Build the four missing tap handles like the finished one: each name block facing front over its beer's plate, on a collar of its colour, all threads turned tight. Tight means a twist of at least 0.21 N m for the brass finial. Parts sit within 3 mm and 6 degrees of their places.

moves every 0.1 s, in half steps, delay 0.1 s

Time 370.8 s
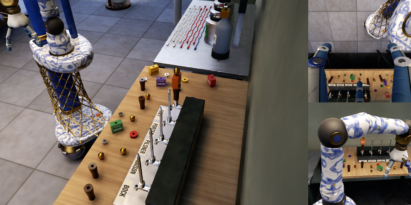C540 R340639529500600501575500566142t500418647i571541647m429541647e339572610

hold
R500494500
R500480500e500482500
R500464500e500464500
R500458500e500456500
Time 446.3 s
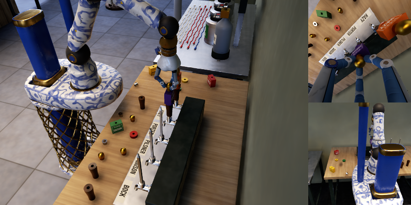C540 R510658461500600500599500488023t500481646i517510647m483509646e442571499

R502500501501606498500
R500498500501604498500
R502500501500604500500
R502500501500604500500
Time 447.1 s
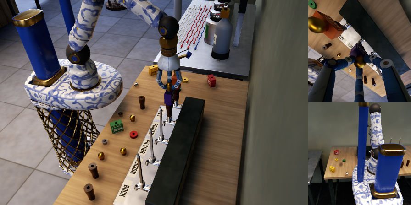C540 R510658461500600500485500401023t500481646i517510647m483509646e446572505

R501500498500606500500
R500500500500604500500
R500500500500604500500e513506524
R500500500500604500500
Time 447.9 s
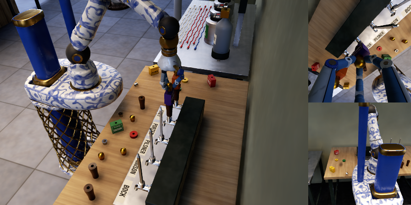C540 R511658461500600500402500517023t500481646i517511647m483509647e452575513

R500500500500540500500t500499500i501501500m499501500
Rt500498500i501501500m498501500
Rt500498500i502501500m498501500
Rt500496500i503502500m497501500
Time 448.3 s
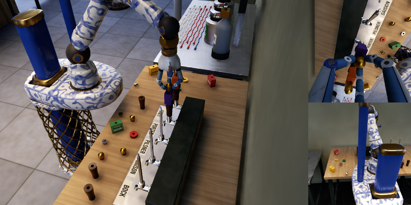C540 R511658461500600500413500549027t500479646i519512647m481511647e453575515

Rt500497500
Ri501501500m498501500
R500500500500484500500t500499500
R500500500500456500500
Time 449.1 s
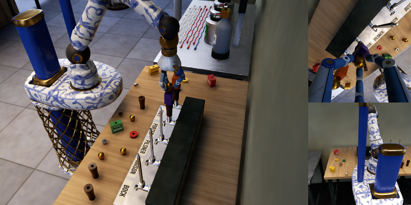C540 R510658461500600500400500502034t500475646i521513647m478512647e451574512

R500500500500398500500
R501498498500398500500
R501498498500396500500
R500498500500396500500
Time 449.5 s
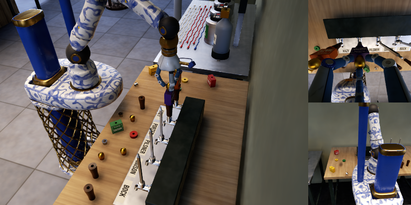C540 R511658461500600500429500430034t500475646i521512647m478512647e448573508

R498500499498396499500
R498500499498398499500
R500498500500396500500
R500498500499396502500
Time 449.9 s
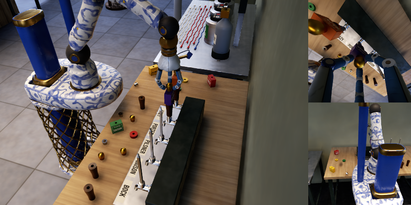C540 R510658461500600500501500400034t500475646i521512647m478512647e445571504

R500500500499396502500
R500500500500396500500
R500500500500398500500
R500500500500398500500
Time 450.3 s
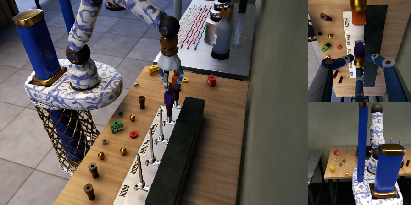C540 R511658461500600500573500432034t500475646i521512647m478512647e444571501

R500498500498396499500
R500498500498396499500
R499500502499396502500
R500500500499396502500
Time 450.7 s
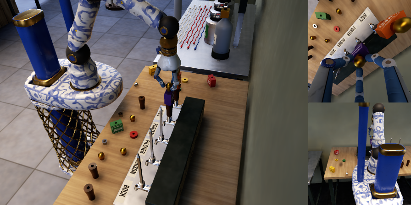C540 R511658461500600500599500514034t500475646i521512647m478512647e442571498

R500500500500396500500
R498498499500396500500
R498498499498398499500
R500500500498396499500
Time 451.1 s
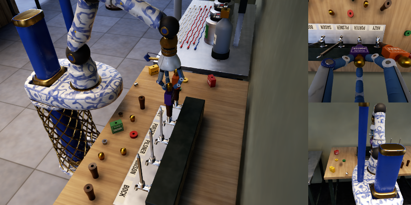C540 R510658461500600500567500574034t500475646i521512647m478512647e441571496

R500500500499396502500t500505500i495497500m505498500
R500500500499396502500
R500500500500398500500i495497500m505497500e497500496
R500498500498396499500t500505500i499499499m505497499
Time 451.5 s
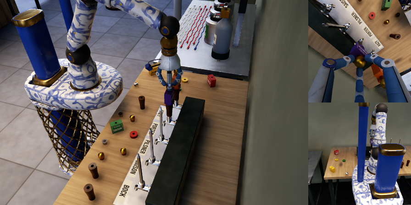C540 R511658461499600500493500600027t500479647i519511647m481511647e440571493

R500498500498404499500t500501499i497498498m503498498
R498500499500420500500t500505498i492494496m507497497
R500500500500460500500t500507496i488492494m511495494
R500500500500520500500t500508496i488492494m513496494
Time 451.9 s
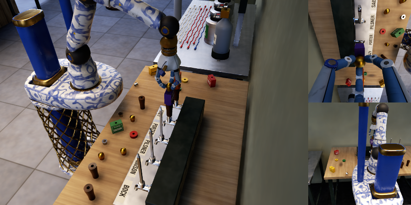C540 R511658461500600500429500571025t500480646i517511647m482509647e439571492

R500498500500564500500t500507497i491493495m511497495
R500498500500590500500i490494496m510496496
R500498500501602498500t500507497i488494495m511495495
R500498500503604499500i487494494
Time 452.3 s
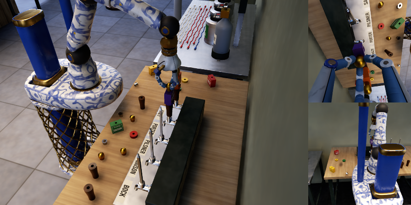C540 R511658461500600499461500592023t500481646i518509647m483510646e440571493

R500500500502604501500m510494495
R500500500500604500500
R500498500500604500500
R500498500502604501500
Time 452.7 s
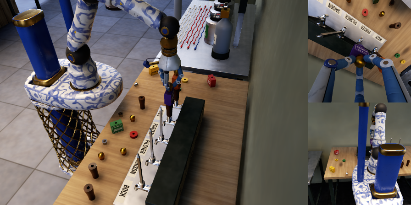C540 R511658461500600500539500592023t500481646i518509647m483509646e441571495

R500500500500604500500
R500500500501604498500
R500498500501604498500
R500498500500604500500
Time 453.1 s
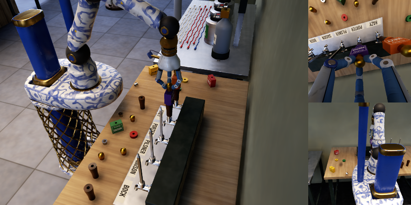C540 R510658461500600500596500526023t500481646i518509646m483509646e442571498

R500500500500604500500t500508497i487495495
R500500500503604499500
R502500501503604499500
R502500501500604500500
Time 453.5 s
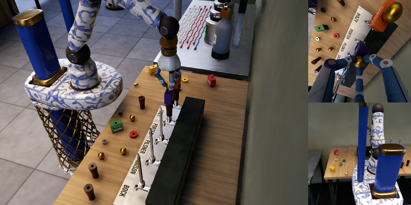C540 R510658461500600500591500458023t500481646i517509647m483509646e443571500

R502500501500604500500
R500500500500604500500
R500500500500604500500e511504519
R500500500501604498500
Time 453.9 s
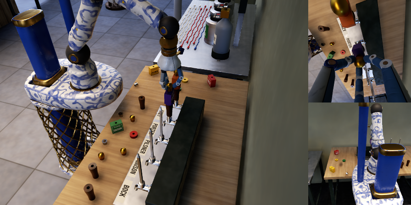C540 R510658461500600500523500403023t500481646i517510647m483509646e446572504

R500500500501604498500
R501500498502604501500m512496495
R503500499502604501500
R500500500500604500500
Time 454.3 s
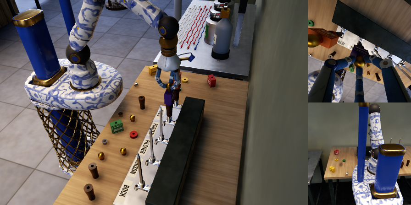C540 R510658461500600500455500411023t500481646i517510647m483509646e447572506

R500500500500604500500
R500500500500604500500
R500500500500604500500
R500502500502604501500
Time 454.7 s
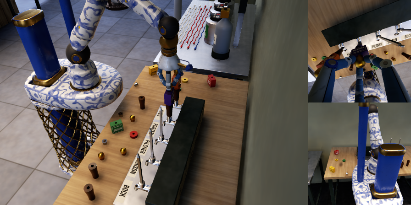C540 R510658461500600500404500470023t500481646i517510647m483510646e449573510

R500502500502596501500t500504498i494497497m506497497e518512522
R500500500500580500500t500499500i499500500m499500500
R500500500500554500500i500501500
R500502500500524500500t500498500i501501500m498501500
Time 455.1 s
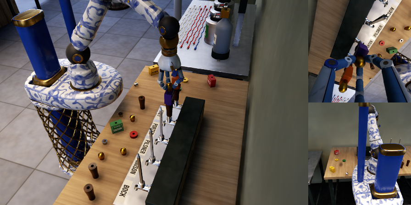C540 R511658461500600500409500540024t500480646i518510647m483510646e452575514

R500502500500506500500t500498500i501501500m498501500
R500500500t500497500i502502500m497501500
Ri502502500m497501500
Ri503502500m498501500
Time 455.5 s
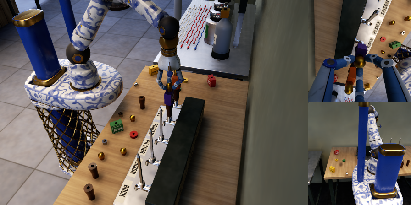C540 R511658461500600500414500551030t500477646i520512647m480511647e453576515

R500500500500484500500t500499500i502501499
R500500500500456500500t500499500
R500498500500430500500
R498498499498410499500
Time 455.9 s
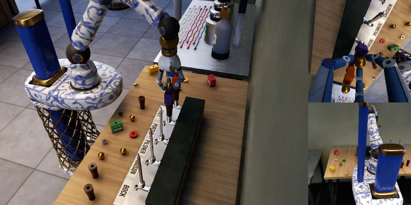C540 R511658461500600500407500536033t500476646i522513647m479512647e452575514

R498500499498400499500
R500500500500396500500
R500498500500396500500
R500498500498398499500
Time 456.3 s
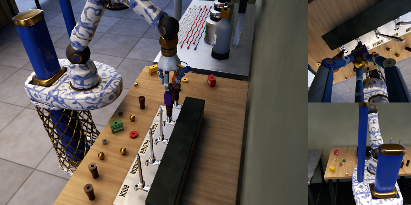C540 R511658461500600500407500464034t500475646i522513646m478512647e449573510

R500500500498396499500
R500500500499396502500
R501500498499396502500
R500498500500396500500
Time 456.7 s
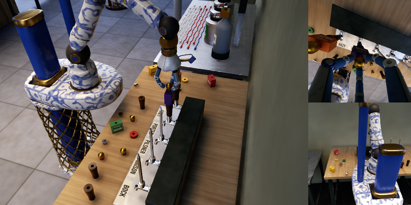C540 R511658461500600500461499408034t500475646i522513646m478512647e447572506

R498498499500398500500
R498500499500398500500
R500500500500396500500
R500500500500396500500
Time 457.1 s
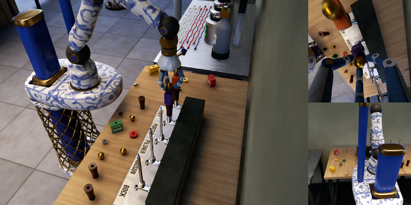C540 R510658461500600500539500408034t500475646i522513646m478512647e445571503

R500500500500396500500
R500500500500396500500
R500498500498396499500
R500498500498396499500
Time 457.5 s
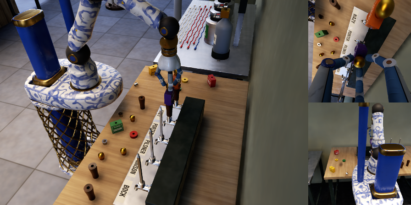C540 R511658461500600500593500464034t500475646i522513646m478512647e443571500

R500500500499396502500
R500500500499396502500
R500500500500396500500
R498500499498398499500
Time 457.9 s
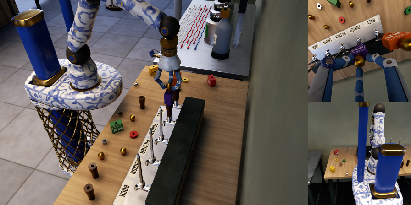C540 R511658461500600500591500542034t500475646i522513646m478512647e442571497

R498500499498396499500
R500500500499396502500
R500500500499396502500t500504500i496498500m504498500
R500500500500398500500
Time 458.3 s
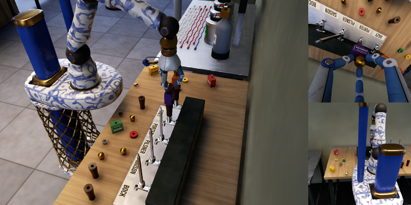C540 R511658461499600500523500597034t500476646i522513646m479512647e440571494

R499498502500396500500t500504500i496498500m505498500
R500498500498396499500t500504500i496497500m505498500
R500500500498404499500t500502500i496497500m501500500e497500496
R498500499500420500500i498498499m503499499
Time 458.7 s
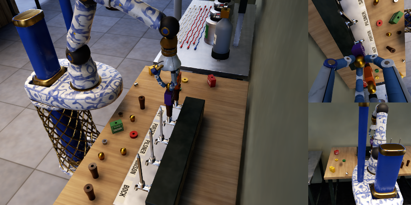C540 R511658461500600500455500589026t500479647i518511647m482510647e439571492

Rt500504498i494496497m508497496
R500500500500518500500t500507497i491494495m512494494
R500500500500564500500m511495495
R500498500500590500500
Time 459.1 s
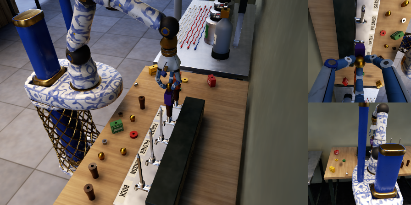C540 R510658461500600500433500574024t500480646i517510646m483510647e439571492

R500498500500602500500t500507497i490496495m510494495
R500500500501604498500i489495495m510493495
R500500500501604498500
R500498500502604501500i489496495
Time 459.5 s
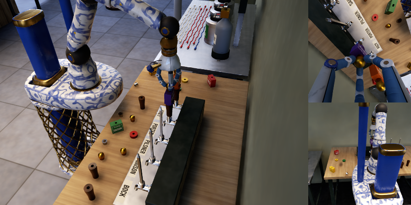C540 R511658461500600499500501600023t500481646i518510646m484510646e440571494

R500498500502604501500
R500500500500606500500
R500500500501604498500
R500498500503602499500
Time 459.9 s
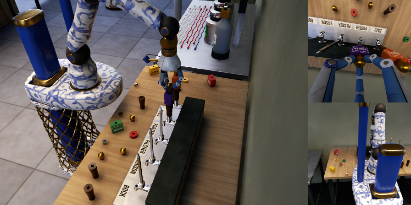C540 R510658461500600499573501569023t500481646i517510646m483510646e441571496

R500498500502604501500
R500500500500604500500
R500500500501604498500
R500498500501604498500
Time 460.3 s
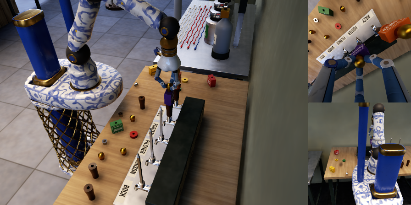C540 R510658461500600500600500496023t500480646i517510646m483509646e443571499

R502500501502604501500
R502500501502604501500
R502500501500604500500e510502520
R500500500500604500500
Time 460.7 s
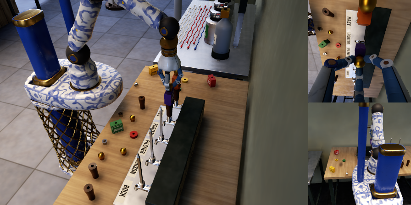C540 R510658461499600500567501426023t500480646i517510646m483509646e444571501

R500500500501604498500
R500500500501604498500
R502500501500604500500
R502500501500604500500
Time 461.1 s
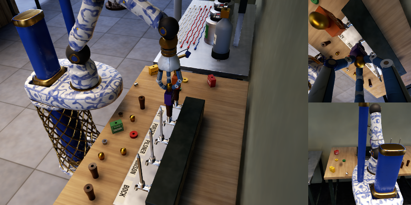C540 R510658461500600500493500400023t500480646i517510646m483509646e446572505

R500500500500606500500
R501500498500604500500
R501500498500604500500
R500500500501604498500
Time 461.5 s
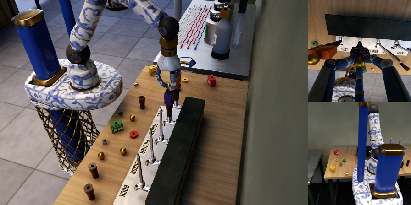C540 R510658461500600500423500436023t500481646i517510646m483509646e448573508

R500500500500604500500
R500500500502604501500
R502500501500596500500t500504499i495498498m505497498
R500500500500580500500t500499500i499500500m500499500e514510522
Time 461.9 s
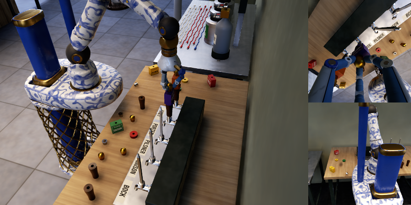C540 R510658461500600500401500511023t500481646i517510646m483509646e451574512

R500500500500554500500i501500500m499500500
R500500500500524500500t500498500i501501500m498501500
Rt500498500i501501500m498501500
Rt500497500i502502500m497501500
